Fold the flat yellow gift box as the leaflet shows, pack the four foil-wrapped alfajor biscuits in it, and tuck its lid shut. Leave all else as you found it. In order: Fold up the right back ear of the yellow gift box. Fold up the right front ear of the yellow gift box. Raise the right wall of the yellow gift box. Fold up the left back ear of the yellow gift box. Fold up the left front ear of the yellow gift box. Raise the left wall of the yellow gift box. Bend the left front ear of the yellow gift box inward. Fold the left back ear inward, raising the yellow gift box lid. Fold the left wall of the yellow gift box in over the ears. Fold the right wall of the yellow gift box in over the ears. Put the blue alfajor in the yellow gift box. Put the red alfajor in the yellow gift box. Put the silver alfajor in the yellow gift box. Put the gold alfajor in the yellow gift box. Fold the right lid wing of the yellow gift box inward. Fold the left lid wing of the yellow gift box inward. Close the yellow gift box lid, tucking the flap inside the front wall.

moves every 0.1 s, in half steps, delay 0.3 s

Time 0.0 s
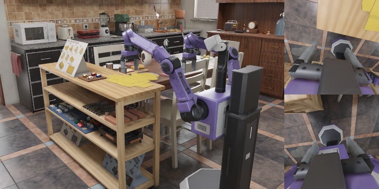C518 R579609715500600500574500567094e655583734 L479598676500600500574500567094e539578627

hold
R500498500 L500498500
R500490500e500490500 L500490500e500490500
R500480500e500480500 L500480500e500480500
R500468500e500468500 L500468500e500466500
R500458500e500458500 L500458500e500456500
R500446500e500448498 L500446500e498450502
R500436500e500442494 L500436500e496448504
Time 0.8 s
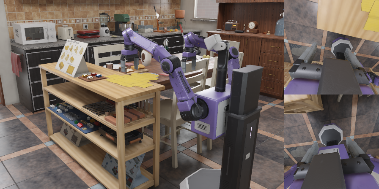C518 R579607715500600500574500567094e655582734 L479596676500600500574500567094e539577627

R500432500e500440494 L500432500e494448504
R502436500e500442496 L500436500e496446502
R500442500e500444500 L500442500e500444500
R500444500e500444500 L500444500e502444500
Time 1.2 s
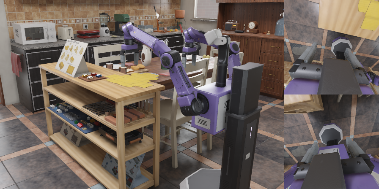C518 R579597715500600500574500567094e655572733 L479586676500600500574500567094e538568628

R500444500e500444500 L500444500e500444500
R500442500e500444498 L502442500e500444500
R500446500e500444500 L500444500e500444500
R500444500e500444500 L500442500e500444500
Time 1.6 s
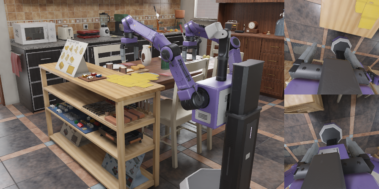C518 R579587715500600500574500567094e655563733 L479577676500600500574500567094e538559628

R500444500e500444500 L500442500e500444502
R500444500e500444500 L500444500e500444500
R500446498e500446500 L500446500e502444498
R500446498e500444500 L500446500e500444500
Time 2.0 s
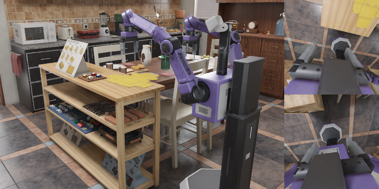C518 R579578715500600500574500567094e655554733 L479567676500600500574500567094e538549628

R500444500e500444500 L500444500e500444500
R502442500e500444500 L500442500e500444500
R502442500e500444500 L500442500e500444500
R500444500e500444500 L500444500e500444500
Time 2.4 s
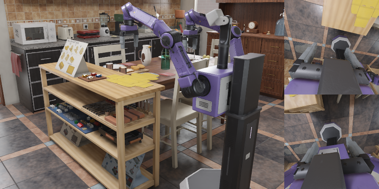C518 R579569714500600500574500567094e655545733 L479558676500600500574500567094e538540628

R500446500e500446502 L500446500e502444498
R500446500e500446500 L500446500e502444498
R500444500e500444500 L500444500e500444500
R500444500e500444500 L502444500e500444500
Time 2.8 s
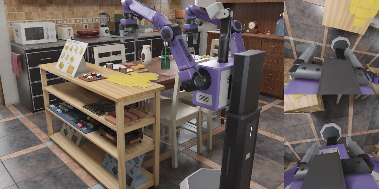C518 R579561715500600500574500567094e655538733 L479550676500600500574500567094e538534628

R500444500e500444500 L502444500e500444500
R500448500e500446502 L500448500e502444498
R500454500e502448506 L500454500e504442496
R500466500e502458508 L500464500e506448494
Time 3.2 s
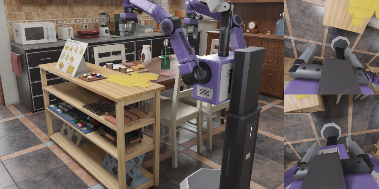C518 R579552715500600500574500567094e655529733 L479541676500600500574500567094e538524628

R500478500e502472506 L500476500e504464496
hold
R500494500
hold
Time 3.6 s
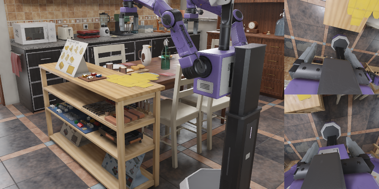C518 R579545715500600500574500567094e655520734 L479534676500600500574500567094e538515628

hold
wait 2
B501500502
B502500507
B503500513
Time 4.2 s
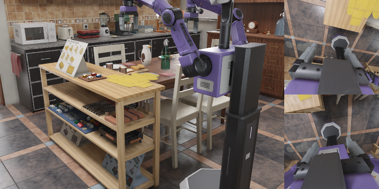C518 R579544714500600500574500567094e655518734 L479533676500600500574500567094e539513627

B505500519
B507500525
L500500498 B509500532
B510500537
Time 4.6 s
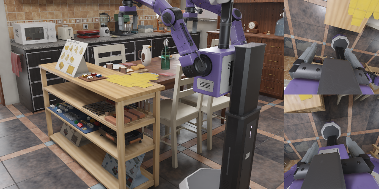C518 R576544714500600500573500569094e653518735 L478533673500600500573500569094e538513627

L498500498 B512500542
B513501548
R498500498 L498500498 B515501553
B516501557
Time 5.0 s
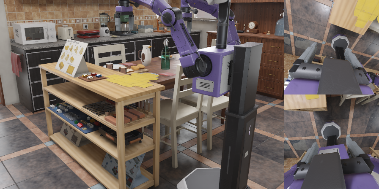C518 R567544712500600500566500575094e642518739 L473533662500600500566500575094e537513622

B517501561
L500500498 B518501567
B520501571
B521501574
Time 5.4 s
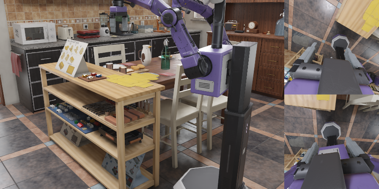C518 R549544705500600500552500586094e617518746 L465533639500600500552500585094e536513610

B522502578
B522502581
B523502583
B524502584
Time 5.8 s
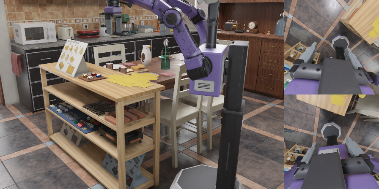C518 R531544694500600500533500594094e588518748 L463533612500600500533500594094e538513598

L502498498 B525502587
B525502589
B525502590
B525503591
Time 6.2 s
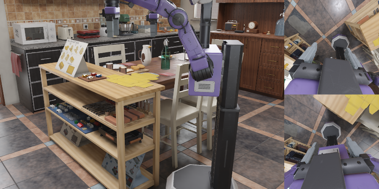C518 R515544678500600500512500599094e563518744 L465533584500600500512500599094e541513588

B525503591
B525503590
B525503588
B525503588
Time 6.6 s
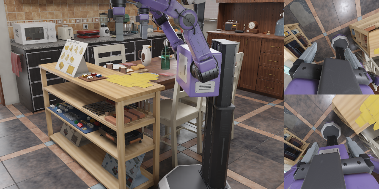C518 R498544652500600500483500598094e522518727 L479533547500600500483500599094e552513572

B525503587
B524502585
B523502583
B523502582
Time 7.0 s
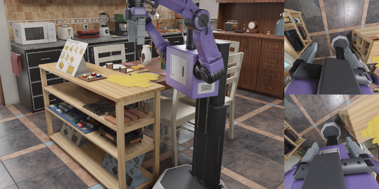C518 R491544626500600500458500591094e495518705 L499533520500600500458500591094e563513562

B522502580
B521502576
B520502572
L500500502 B519502569
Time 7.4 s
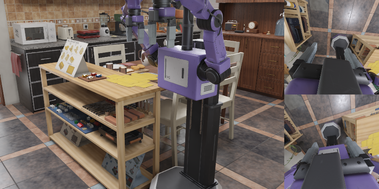C518 R490544604500600500440500580094e480518685 L520533502500600500440500580094e572513557

B518502564
B516502560
B515502555
B514502550
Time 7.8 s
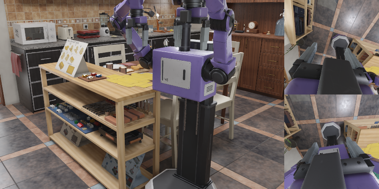C518 R494544581500600500424500565094e465518654 L546533487500600500424500565094e586513553

L500498502 B513502545
B511502539
B509501534
B507501529
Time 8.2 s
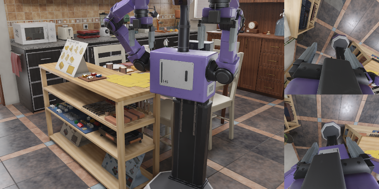C518 R500544566500600500415500553094e460518634 L565533482500600500415500553094e595513552

L498498502 B506501524
B504501519
R498500502 L496500500 B503501512
hold
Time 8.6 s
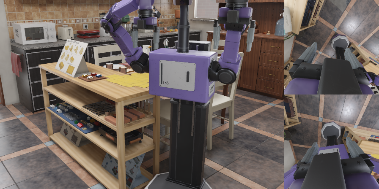C518 R503544559500600500411500546094e458518625 L575533480500600500411500546094e598513552

B502501500
B505501495
B510501488
B514501479
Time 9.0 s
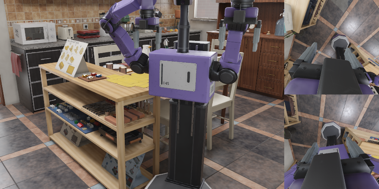C518 R505544557500600500410500544094e458518620 L578533479500600500410500544094e600513552

B518501471
B523500464
B528500457
R498500500 L496500500 B532499449
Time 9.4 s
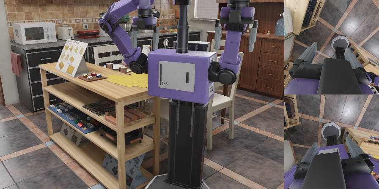C518 R501544554500600500411500546094e456518619 L572533475500600500411500546094e597513548

B536498442
R496500500 B540498436
B543497434
B547496430
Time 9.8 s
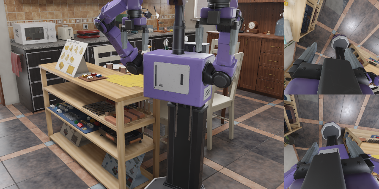C518 R489544550500600500416500554094e451518618 L552533464500600500416500554094e586513536

B550496426
B554495425
L496500500 B556494421
B559494419
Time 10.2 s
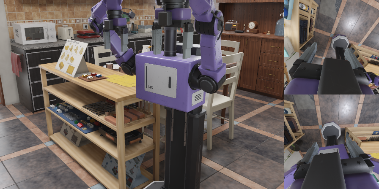C518 R465544547500600500428500569094e440518622 L511533451500600500428500569094e554513513

B562494419
R498500504 B564493418
B566493415
B567493415
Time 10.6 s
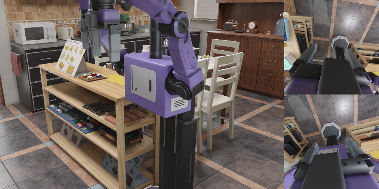C518 R441544549500600500442500582094e432518626 L467533445500600500443500582094e527513500

B569493415
B570493413
B571493413
B572493412
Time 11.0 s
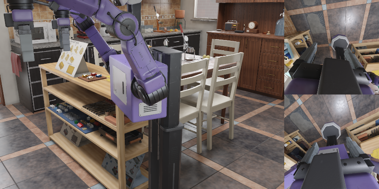C518 R410544557500600500464500593094e421518634 L410533450500600500464500593094e483513489

B572493411
B572493411
B571493411
L502498504 B570493412
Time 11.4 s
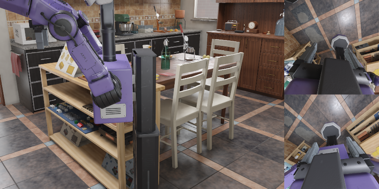C518 R381544573500600500490500599094e411518645 L354533470500600500490500599094e434513489

B570493413
B569493415
B568493418
B566494420
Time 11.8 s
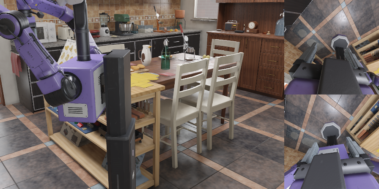C518 R354544600500600500519500598094e404518662 L298533510500600500519500598094e374513507

B564494424
B561495426
B559495429
B557495433
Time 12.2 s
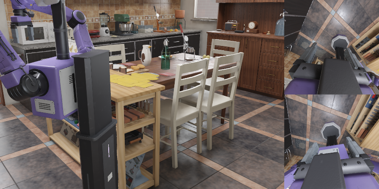C518 R340544625500600500540500592094e402518672 L265533549500600500540500592094e344513526

B554496437
B551497442
L502498498 B548497446
B545497449
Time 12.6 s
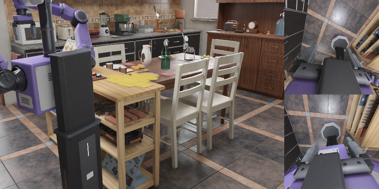C518 R332544652500600500559500580094e403518685 L242533594500600500559500580094e313513555

R502500498 B541498454
L502498498 B537498460
B533499464
B529499469
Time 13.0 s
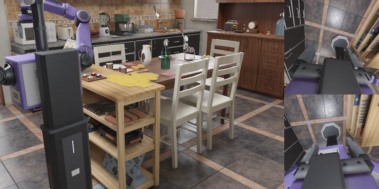C518 R330544675500600500572500569094e405518695 L231533633500600500572500569094e294513583

B525499474
L502500496 B521500478
R500498498 B517500484
L500500494 B512500488
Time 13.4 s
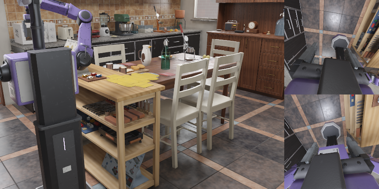C518 R331544691500600500581500559094e408518703 L228533663500600500581500559094e282513609

B508500491
L500498494 B504500494
B501500494
B500500489
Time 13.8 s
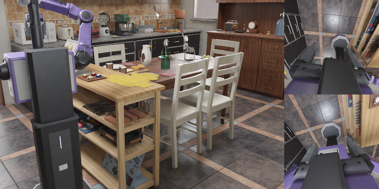C518 R330544697500600500583500556094e409518706 L226533673500600500583500556094e279513616

B501500481
L502500504 B503500473
L502500506 B503500466
B504500460
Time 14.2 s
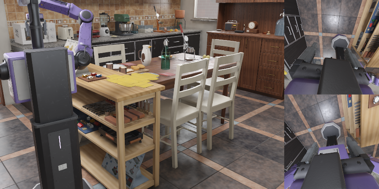C518 R332544698500600500584500554094e411518705 L228533676500600500584500554094e278513619

B505500453
B506500447
R502500500 L502500502 B506500441
B506500435
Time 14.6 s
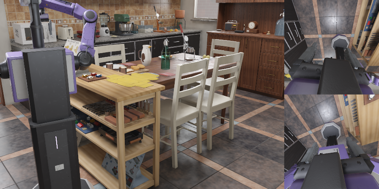C518 R339544702500600500589500546094e417518702 L233533690500600500589500546094e278513627

B507500429
B507499425
B508499421
R502500500 L502498500 B508499418
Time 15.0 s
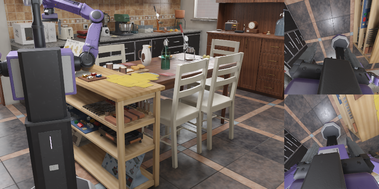C518 R356544708500600500596500527094e433518692 L250533718500600500596500527094e282513648

B508499416
B508499414
B509499412
B509499411
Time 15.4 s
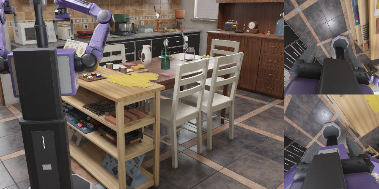C518 R374544711500600500600500507094e444518681 L271533742500600500600500507094e287513664

L502500500 B509499411
B508499412
B508499414
B508499416
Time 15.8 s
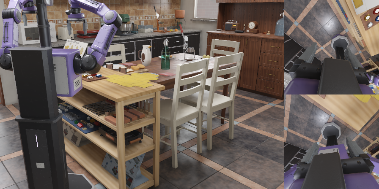C518 R396544709500600500598500482094e457518663 L305533764500600500598500482094e300513686

B508499419
B508499423
B507499427
B507499432
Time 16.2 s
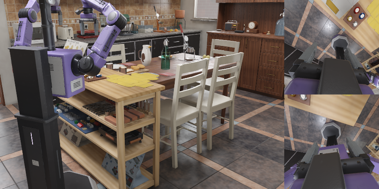C518 R419544701500600500590500456094e465518637 L346533779500600500590500456094e323513706

B506499437
B505499443
L498500500 B504499449
L496500500 B504499456
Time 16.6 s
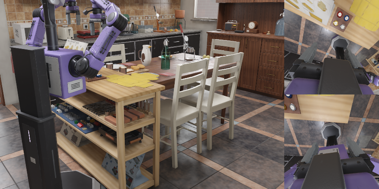C518 R432544693500600500581500441094e466518624 L374533782500600500581500441094e336513713

B504499463
B503499471
R498500502 L498500502 B502499479
B501499486
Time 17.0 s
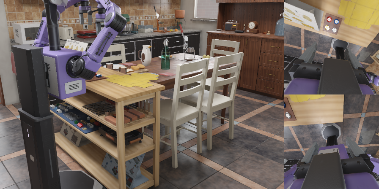C518 R441544684500600500572500430094e465518611 L396533781500600500572500430094e350513718

L494500500
L496500500
hold
hold
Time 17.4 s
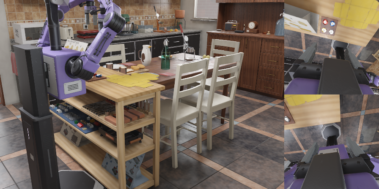C518 R444544681500600500568500427094e464518605 L404533780500600500568500426094e356513720

hold
R531530515502500496492 L522540511504500498490 B500500500
R561558532504500494484 L543578524510500498480
R586584545506500492500e557550520 L561612534514500499500
R596592552506498490492e561558522 L570624541516500499491
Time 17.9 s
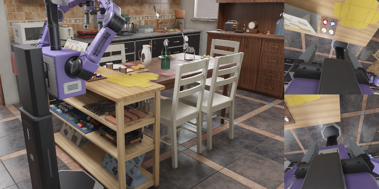C518 R444544681500600500568500426090e464519605 L404533780500600500568500426094e356513720

R598594552506498490500e559562524 L570626541518498497500
R596592550506498488491e555562524 L569626539518498497490
R594592550506500488500 L567624539518498495500
R594592550508500488492 L567624539518500497490
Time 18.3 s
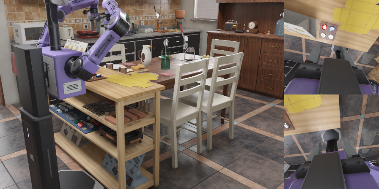C518 R457557688504600503568499427070e474527609 L413550785501600506568504427065e361514719

R596594552508498488500 L569626539518500497500
R598594552508498488492e539568524 L571626539516500497490
R598594550508498488500e535568525 L569626537516500495500
R596592550508500488492e531568527 L569626539516500495490
